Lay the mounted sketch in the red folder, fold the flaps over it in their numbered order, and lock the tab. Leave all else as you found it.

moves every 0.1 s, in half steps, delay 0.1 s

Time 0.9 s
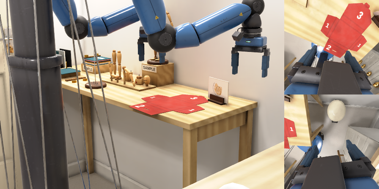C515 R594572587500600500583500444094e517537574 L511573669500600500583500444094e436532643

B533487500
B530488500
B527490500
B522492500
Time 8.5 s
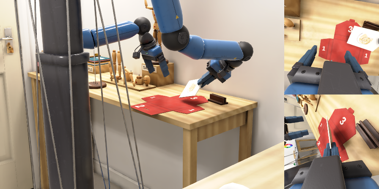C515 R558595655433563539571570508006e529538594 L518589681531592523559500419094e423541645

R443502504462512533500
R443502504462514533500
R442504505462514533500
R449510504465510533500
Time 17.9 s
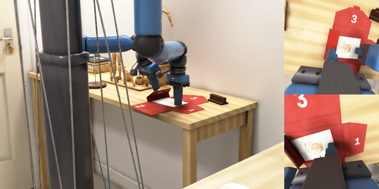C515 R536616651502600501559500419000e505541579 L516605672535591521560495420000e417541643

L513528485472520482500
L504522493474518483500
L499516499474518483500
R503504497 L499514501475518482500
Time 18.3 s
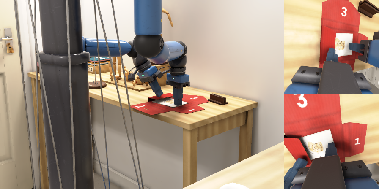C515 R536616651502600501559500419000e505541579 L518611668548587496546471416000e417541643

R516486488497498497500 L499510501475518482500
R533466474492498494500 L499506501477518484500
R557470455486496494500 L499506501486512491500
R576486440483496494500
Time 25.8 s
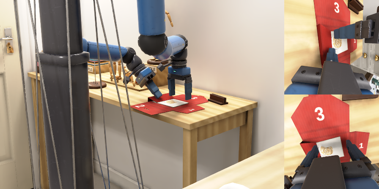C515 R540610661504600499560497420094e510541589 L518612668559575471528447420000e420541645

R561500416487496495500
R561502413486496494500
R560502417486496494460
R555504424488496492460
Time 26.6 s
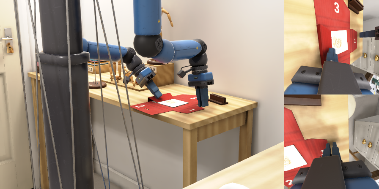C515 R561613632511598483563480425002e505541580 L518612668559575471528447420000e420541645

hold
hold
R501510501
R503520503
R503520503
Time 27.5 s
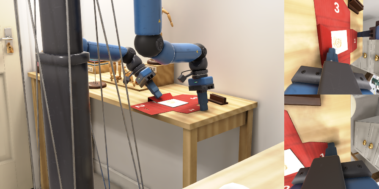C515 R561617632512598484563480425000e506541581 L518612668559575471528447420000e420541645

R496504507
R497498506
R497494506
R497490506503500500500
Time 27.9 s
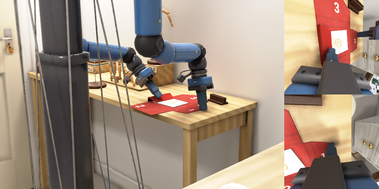C515 R561617633512598483563479425000e506541581 L518612668559575471528447420000e420541645

R497486506506500495500
R494486505513498488500
R496484507519498482500
R491482508522500480500
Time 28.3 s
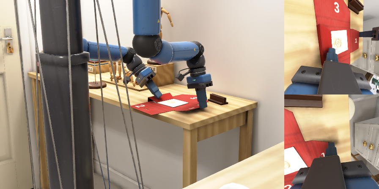C515 R561614633518598488561479424000e503541578 L518612669559576471528447420000e420541645

R491480511522504480500
R490476510513512488500
R490476510502516496500
R493486507496512501500
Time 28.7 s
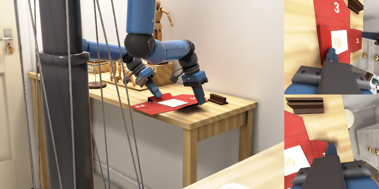C515 R559610635532595500555481419000e498540569 L518612669559576471528447420000e420541645

R497496506
R498500504
R498500504501500501500
R498500504500502503500
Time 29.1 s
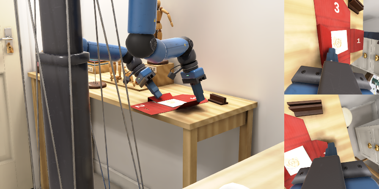C515 R558608635531595496551480416000e500540570 L518612669559575471528447420000e420541645

R496494507487504507500
R491488511476508512500
R492490512478508515500
R494498511484506515500
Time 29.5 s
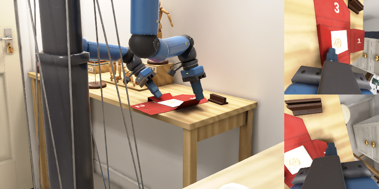C515 R557606636527595486549474417000e503541575 L518612669559576471528447420000e420541645

R490498515491504514500
R485494522500502511500
R479494530508500509500
R475494537515500510500
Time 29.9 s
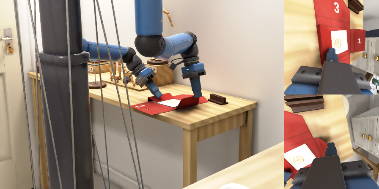C515 R555605639517596479549473417000e507541582 L518612669559576471528447420000e420541645

R472498540521498513500
R472504543525494515500
R472512540521494513500
R475520537515494510500
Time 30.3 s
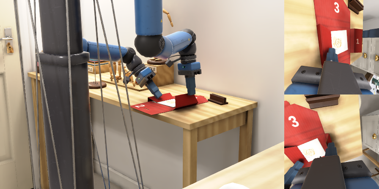C515 R549604647509599493553489416000e506541581 L518612669559575471528447420000e420541645

R479526530511494509500
R485528525510492507519
R488526519508492506500
R492520512508494506538
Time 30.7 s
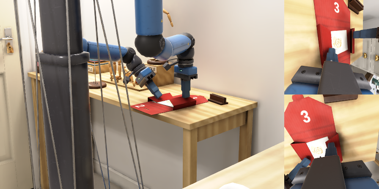C515 R544609654502600503557501418000e507541582 L518612669559575471528447420000e420541645

R494512514
R491506517501500501540
R491504519499500499529
R491504519499500499533
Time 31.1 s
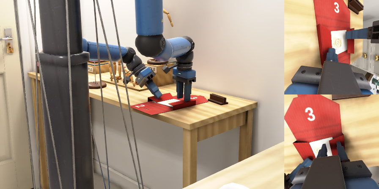C515 R542612657499600506559506419042e507541583 L518612669559575471528447420000e420541645

R491504519
R494502520499500499524
R492502521
R491504519
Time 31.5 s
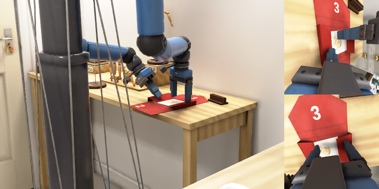C515 R540612661500600505559504419089e509541586 L518612669559575471528447420000e420541645

R491504519 L501508499
R491502519499500499500 L501506499
R495508513497498497500 L501504499
R500512506497498497500 L500502500
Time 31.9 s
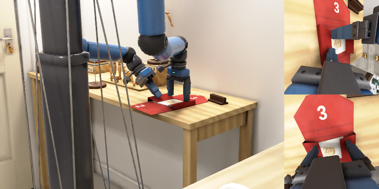C515 R538613665501600504559502419094e510541589 L518612669559576471528447420000e420541645

R503512503499500499500 L500500500
R501512501 L500500500
R501510501 L500500500
hold
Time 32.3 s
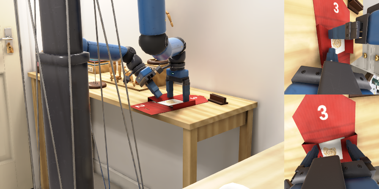C515 R538614665503600501559499419094e510541591 L518612669559576471528447420000e420541645

hold
hold
L486484499501502499500
L466468499503506494500
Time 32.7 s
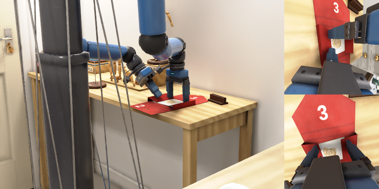C515 R538614665504600500559498419094e510541591 L517611668558576471528448419000e420541645

L441472492505508490500
R497508500 L423486482506510486500
R496508498 L412500476508512485500
R493508496 L410508474508514485500
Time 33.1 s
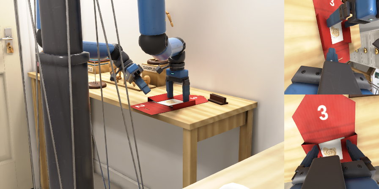C515 R538614666504600501559498419094e510541591 L503606666563572470518449416000e409541636

R490508493 L409510473505514485500
R488508490 L410512474505514485500
R488510490 L415524473508512485500
R488510490 L426540473508512485500
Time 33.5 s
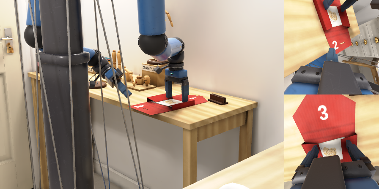C515 R536614665504600501560499420094e509541589 L483609660568565466503452412000e402537622

R488510490 L454564477508514485500
R489510491 L485580478506512486500
R492510491 L521560467504508493500
R493510493 L545530455
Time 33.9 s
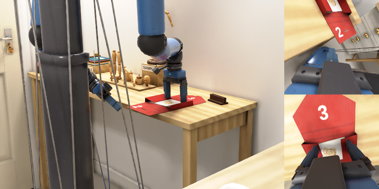C515 R535614664504600502560499420094e509541588 L477623653572559463490457410000e406538620

L543508455
L531496466
L515472481
L502450490
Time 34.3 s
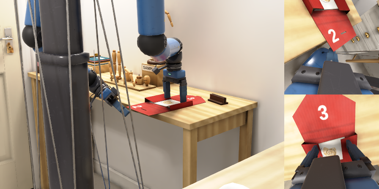C515 R534614663504600502560499420094e509541587 L483624646571560463489457410000e400537624

L501444499
L508444506
L517446512499496499500
L525448518499494499500
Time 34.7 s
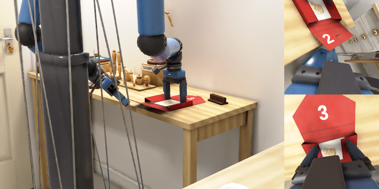C515 R534614663504600502560499420094e509541587 L484612646571560464490457410000e394535620

L533450524500492500500
L539456527500492500500
L544464530499492501500
L548472534498492504500
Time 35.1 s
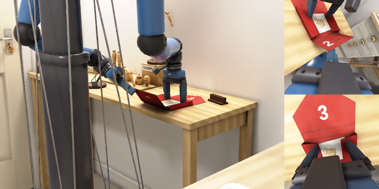C515 R534614663504600502560499420094e509541587 L491601651573560467495457410000e393535621

L550482536497492506500
L550494536495492510500
L547504533494492514500
L543512531494492514500
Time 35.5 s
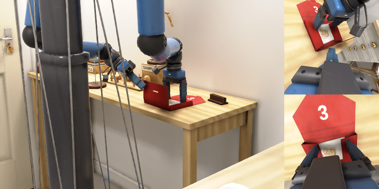C515 R534614663504600502560499420094e509541587 L502598659571564470504454411000e399538628

L536520527492492512500
L528526521491494514500
L522528515492496515500
L517528512494498514500
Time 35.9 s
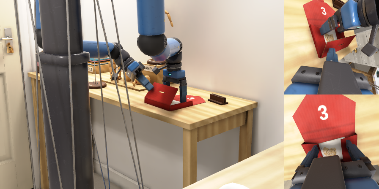C515 R534614663504600502560499420094e509541587 L509603664566569470513450414000e408540636

L510524507494500511500
R497506497 L506520503495500510500
R501488499 L503518503496500507500
R511468506500502503460 L501518501
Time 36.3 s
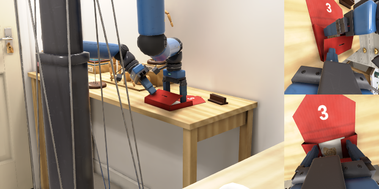C515 R534614663504600501560499420094e509541587 L512607666560573467518448417000e413541640

R537464528500502503460 L501514501500500503500
R562474552500500503460 L501512501
R578488564 L503512503
R582500568499500501500 L503516503
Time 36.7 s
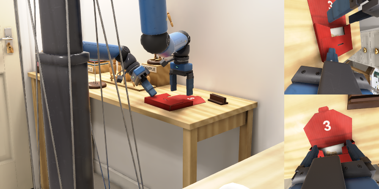C515 R544607671502600501559500420089e512541594 L512609666559573466518447417000e415541642

R581510567499500501463
R576516561499500501500
R561520547
R541520533
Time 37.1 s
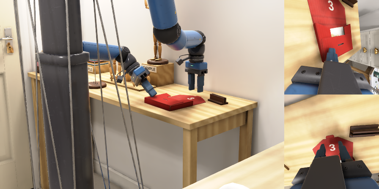C515 R561610684500600500559500420044e523535613 L512610666559573466518447417000e416541642

R521514516
hold
hold
hold
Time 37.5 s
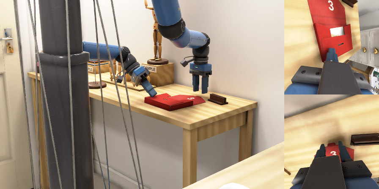C515 R565612687500600500559500420044e528531620 L512610666559573466518446417000e416541642

hold
hold
R503504503
hold
hold
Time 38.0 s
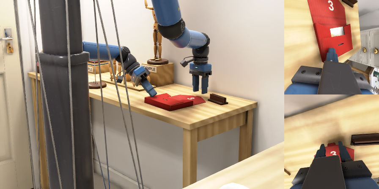C515 R565612687501600500559500420044e528531620 L512610666559573466518447417000e416541642

hold
R503516506
R504530510499498501486
R504528507
R503520503500500500482
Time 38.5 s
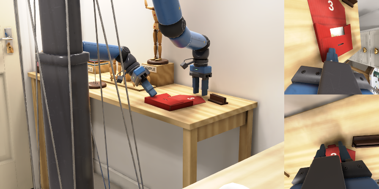C515 R565615688500600500560500420044e529530622 L512609666559573466518447417000e416541642

hold
hold
hold
R501504501501500499494
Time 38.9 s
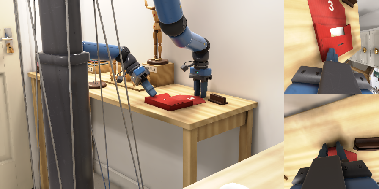C515 R565617688500600500560500420031e529529623 L512609666559573466518447417000e416541642

R503502503507500493500
R503502503513500482500
R501500501524500470500
R501498501533500459500
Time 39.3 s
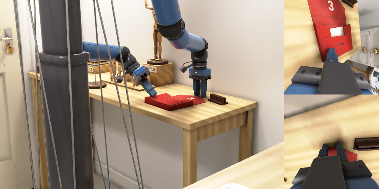C515 R565617688507600505560500420031e526532619 L512609666559573466518447417000e416541642

R500498500534500455500
R499498499534500455500
R499498499531498460500
R499498499527498467510
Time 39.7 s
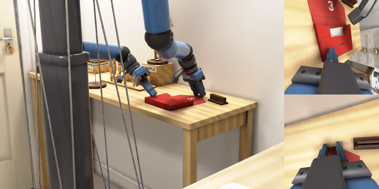C515 R565616688540587529559500419031e514539601 L512609666560573466518447417000e416541642

R499500499515498481506
hold
R500502500500500500500
R501502501497500503500
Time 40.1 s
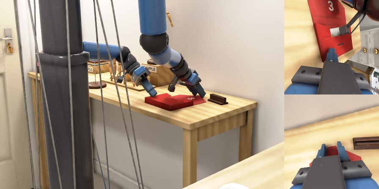C515 R565615687553575540560500420041e511541594 L512609666560573466518447417000e416541642

R503504503487500518500
R503506503476500530500
R501506504482500525500
hold
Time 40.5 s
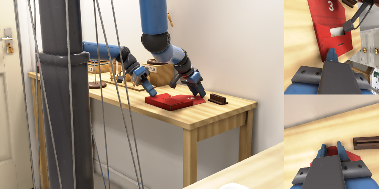C515 R565616688541586531560500420037e514540600 L512609666560573466518447417000e416541642

R500502500499500501500
hold
R504502502499500501500
R514502509490500512500
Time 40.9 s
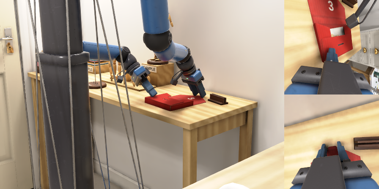C515 R565616688540587530560500420037e514540600 L512609666560573466518447417000e416541642

R522502518482500525463
R522504518478500529500
R512506510476500530500
R505506506476500530500
